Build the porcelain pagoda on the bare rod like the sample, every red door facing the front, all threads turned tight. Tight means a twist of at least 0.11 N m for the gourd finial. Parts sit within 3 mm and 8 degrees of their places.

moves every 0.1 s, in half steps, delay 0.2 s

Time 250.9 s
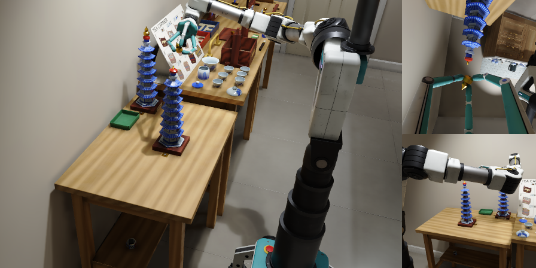C533 R490646608487509401596475485023t500479699i515507699m486507698e587642653

R482514420495500513500e484574460
R490510449e488546473
hold
hold
hold
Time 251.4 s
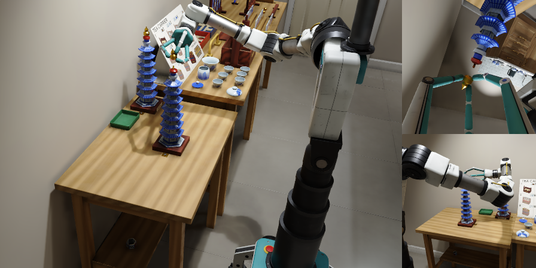C533 R486648594487505401598486486023t500479699i515507699m486507698e585656646

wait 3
R502498496
Rt500508498i497495499m502496499
hold
R503498497501500501500
hold
hold
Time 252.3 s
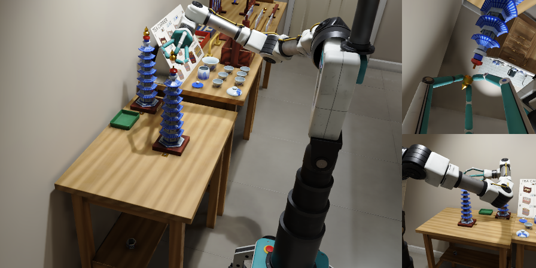C533 R486648594486505401598487486023t500479699i515507699m486507699e585656646

hold
R503496494505500511500e496512493
R506496494511500523500e496522487
R506504494512500524500
R506514494510500519500
R504524496
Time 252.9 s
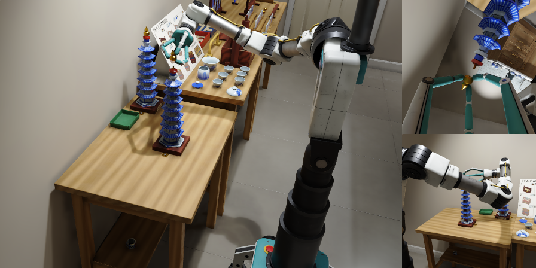C533 R486648594486508401599496485023t500479699i515507699m486507699e585659645

R503526497
R502522496500500503500
R502518496
hold
Rt500506499i497496499m502497500
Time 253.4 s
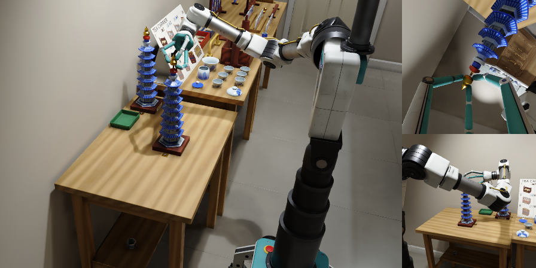C533 R486654594485509401599501486023t500479699i515507699m486507699e585661643

Rt500502500i499499500m501499500
Rt500499500i501500500m500500499
Rt500499500i502500500m499500500
Rt500498500i502501500m498501500
Rt500498500i503501500m497501500
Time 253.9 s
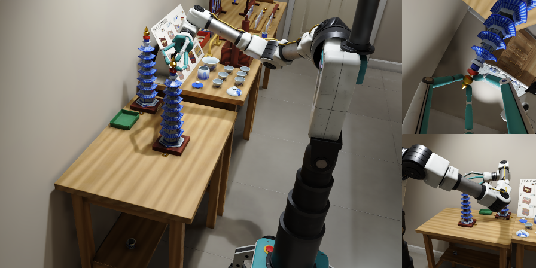C533 R486654594485509401599501486025t500477699i515508699m486508699e586661643

Rt500498500i503501500m497501500
Rt500500499
Rt500501500i503500500
Ri503500500
Rt500501500
hold
Ri503499501
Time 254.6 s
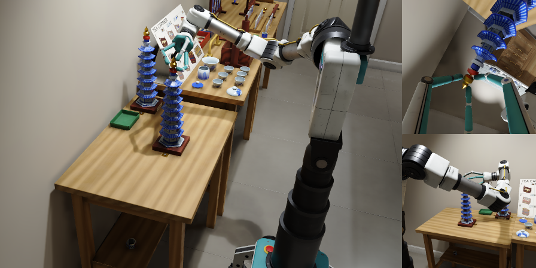C533 R486654594486509401599501486030t500477699i518510699m482509699e585661643

hold
hold
R505496520i504499500
R506490541506500500500
R506472552524500496500
R503454547547500494500i501500500m499501500
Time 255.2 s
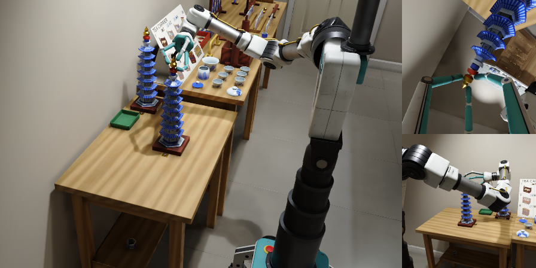C533 R487654598486511402599501486032t500476699i522509699m482509699e585661644

R501438527567500492500t500499500i500502500m497502500e474406536
R498434507577500490500i500503500m497502500e463400530
R497434491584500489500e453400520
R496438482584500489500t500502501i498500501m501500501e442404509
R495442472585500490500t500503499i495498499m504498499e440392504
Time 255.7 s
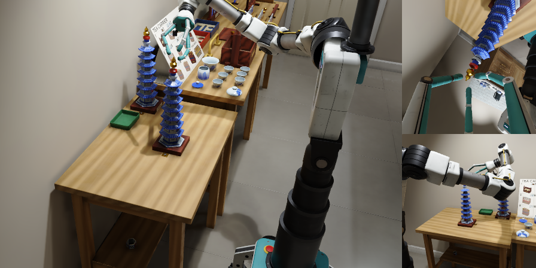C533 R487646603489555417599500487036t500476699i522512699m479511699e580644650

R495448463584500489500t500501500i499500500m501500500e442376500
R497460456585502490500i499500500e445368495
R497470450585502490500i501501501e441370482
R497480445585502490500e437370469
R494488445579500490500e433374456
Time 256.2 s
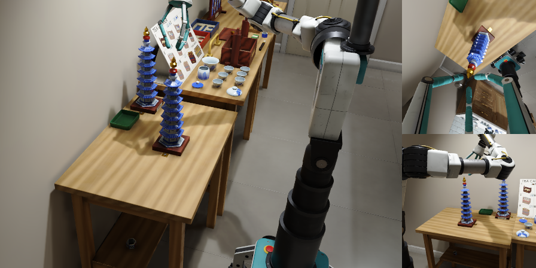C533 R486640598495593463599500487033t500477699i520512700m481511699e567620649

R495504455564500491500e450396462
R498516469547500494500e470428468
R502518484e485460484
R502510493513500499500
R503504497
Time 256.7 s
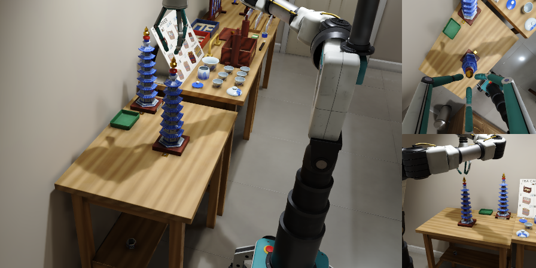C533 R485642593500600499599499487033t500477699i520512700m481511699e557600642

R503500497
hold
hold
R502516496e508500506
R503532494499500501500e517498512
R503548494e514504512
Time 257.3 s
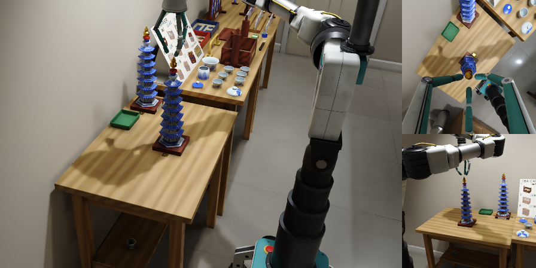C533 R485643593501600500599499487033t500477699i520512700m481511699e557599642

R503554494e512518513
R502550496e510522513
R500538497
R503522497
hold
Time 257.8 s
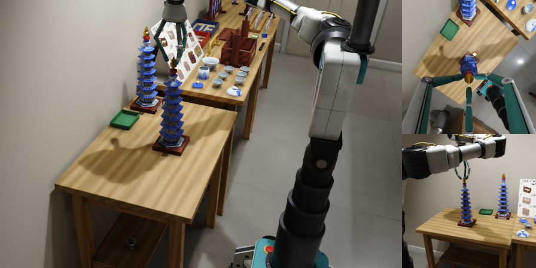C533 R485653593500600500599500487033t500477699i520512700m481511699e559601643

hold
Rt500502500i497498499m502499500
Rt500505500i495497499m503498500
Ri496497500m503498500
Rt500505500i497498500m503498500
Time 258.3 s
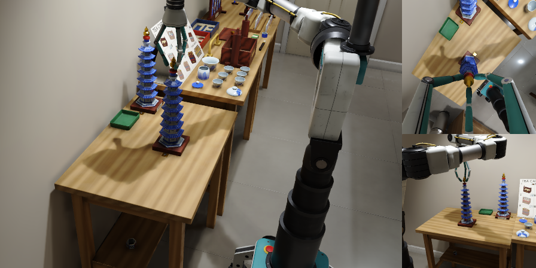C533 R485655593500600500599500487028t500480699i517510699m482510699e559602644

Rt500499500i501500500m503498500
Rt500499500m503498501
Rm504498500
Rt500505499i495497499m504498499
Rt500510497i489494496m509495496
Rt500510497i487493496m511494495
R501496499500508500500t500511496i486492495m514492494
R501496499500546500500t500513496i484490494m516491493
R501496499501590501500
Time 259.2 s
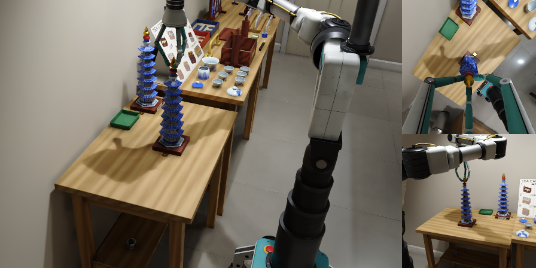C533 R485655593500600500599500486021t500483699i515509699m487508699e559602644

R501496499501624501500t500512496e506490500
R503496497501640501500
R503496497500644500500t500513496i483490493m516490493
R503496497500646500500t500515495i480489492m519488492
R503496497500646500500t500517494i478487491m521487491
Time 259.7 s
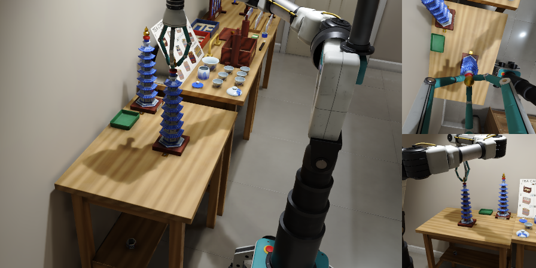C533 R485655593500600500560501420020t500483699i515509699m487508699e560600644

R503496497500648500500t500518494i477486491m522487490e507482502
R503496497500648500500
R503496497500648500500
R504498496500646500500
R504496496500646500500e507486502
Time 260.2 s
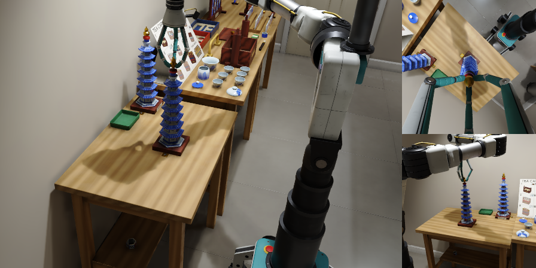C533 R485655593500600500472500404019t500483699i514509699m487507699e560597644

R504496496500646500500
R504496496500648500500
R503496494500648500500e506484500
R503498494500648500500
R503498494500648500500
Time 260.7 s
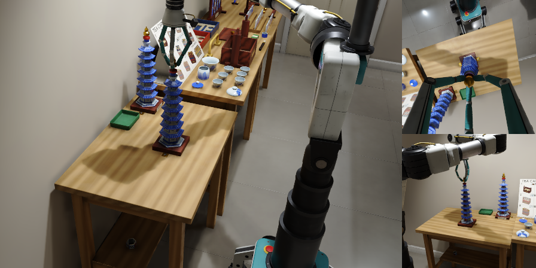C533 R485655593500600500401500485019t500484699i514509699m487507699e561595643

R503498494500646500500
R503496494500646500500e506486500
R502496493500646500500
R502498493500648500500
R500498494500648500500e504484499
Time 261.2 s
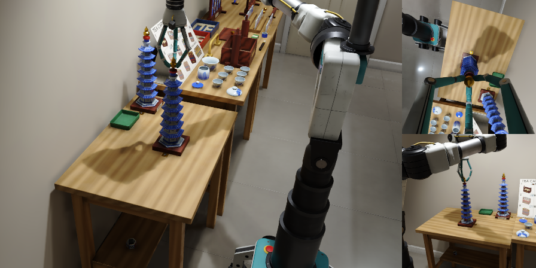C533 R485655593500600500429500570019t500484699i514509699m487508699e561591643

R500498494500648500500i478485490m523487490
R500496494500640500500
R500496494501600501500
R502498496501556501500
hold
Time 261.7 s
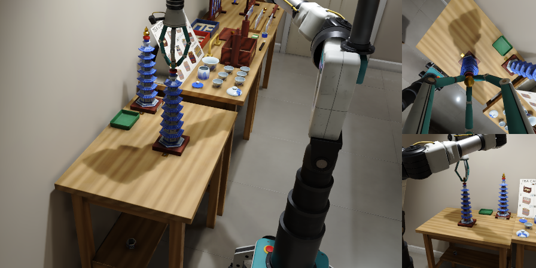C533 R485655593500600500522500598019t500484699i514509699m487508699e562588643

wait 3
Rt500508498i488492496m511493496
Rt500499500i500500501m500500501
Ri501500500m499500500
R500498497t500499500i501500500m499501500
R500498497t500498500i501501499m499501499
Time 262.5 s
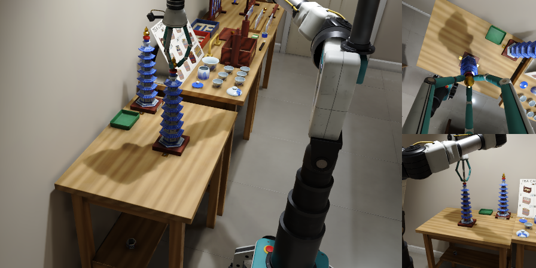C533 R485655593500600500537500593023t500482699i516510700m486509700e562588643

Rt500498500i502501500
Ri501501500m499500500
Ri501500500
R503498497500476500500
R503498497500434500500m498501500e503504503
R502498496500394500500t500499500i501500500
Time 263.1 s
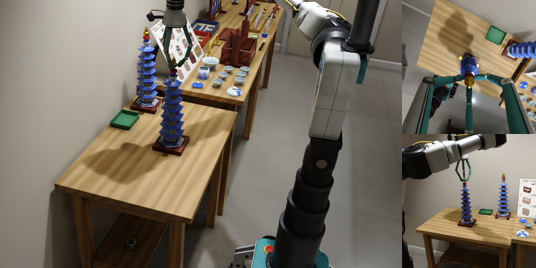C533 R485655593500600500534500594027t500480699i518511699m484510699e562588643

R500496497500370500500m498501500
R500496497500360500500t500499500
R501496499500358500500e498518504
R501498499500358500500t500499501
R503498497500356500500
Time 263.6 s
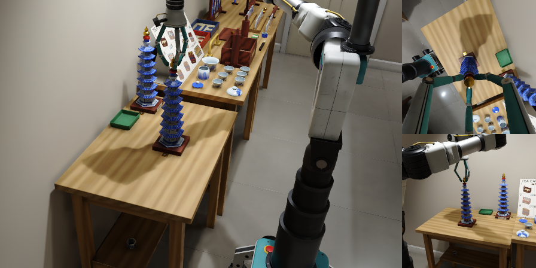C533 R485655593500600500452500588030t500479699i519511699m481511699e561591643

R502498496500356500500
R500498497500356500500e496516501
R500496497500356500500
R501496499500356500500
R503498497500356500500e500514503
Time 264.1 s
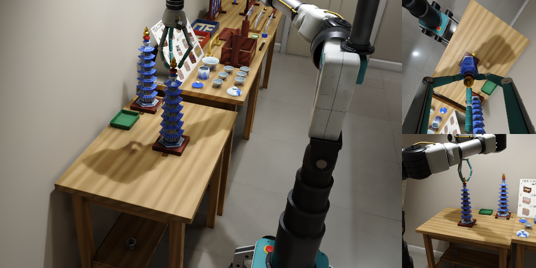C533 R485655593500600500400500507031t500478700i519511699m481511699e561594643

R503498497500356500500
R502496496500356500500
R502496496501356501500
R500498497501358501500e499512501
R500498497501358501500
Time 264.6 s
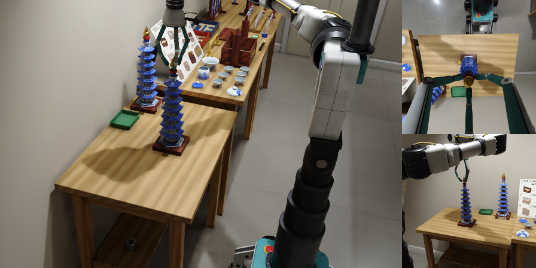C533 R485655593500600500441500419031t500478700i519511699m481511699e560597643

R501498499500356500500
R503498497500356500500
R503498497500356500500e499510501
R503496497500356500500
R502496496501356501500
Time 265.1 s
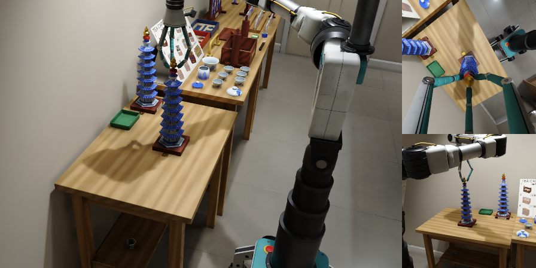C533 R485655593500600500546500411031t500478700i519511699m481511699e560600644

R500498497501356501500
R500498497500356500500e499514501
R501496499500356500500
R503496497500380500500
R503496497500424500500
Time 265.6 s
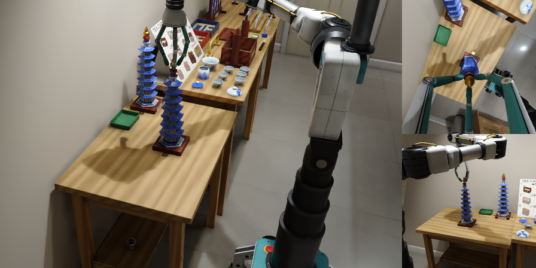C533 R485655593500600500600500492031t500478700i519511699m481511699e559602644

hold
hold
R500498497t500506500i496497500m504497500
hold
Rt500506500i496498500m504498500
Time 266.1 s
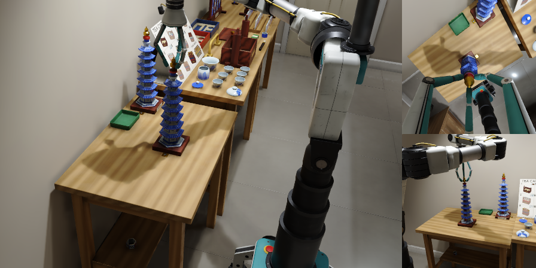C533 R485655593500600500599500516025t500482700i517510699m483509699e559603643

Rt500502500i500500499m501500500
Rt500508497i491495497m509495497
Rt500515494i481489493m518489493
Rt500520492i475485489m525485489
Rt500518493
R503496497501524501500
R503496497501566501500i476486490e507490504
R503496497501606501500
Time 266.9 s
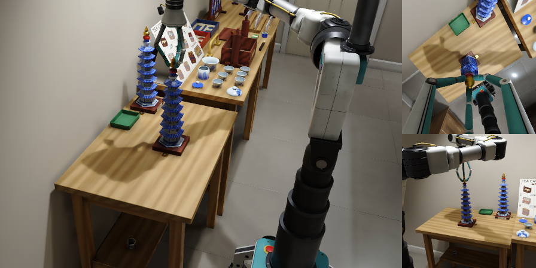C533 R485655593500600500600500509019t500486699i515508699m486508699e559603643

R503496497500630500500
R503496497500640500500
R502496496500644500500i475488490m523486490e506488500
R502496496500646500500
R503496494500646500500
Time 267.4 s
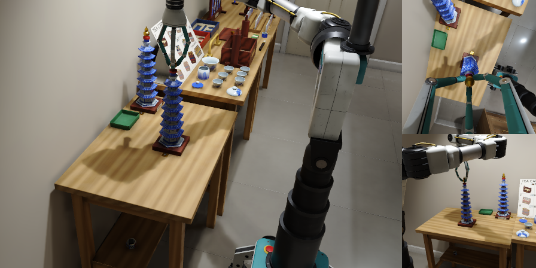C533 R485655593500600500568500427019t500485699i515508699m486508699e559601644

R503496494500644500500
R503496494500644500500e503488500
R500496494500644500500
R500496494500646500500
R500498494500646500500e503488500
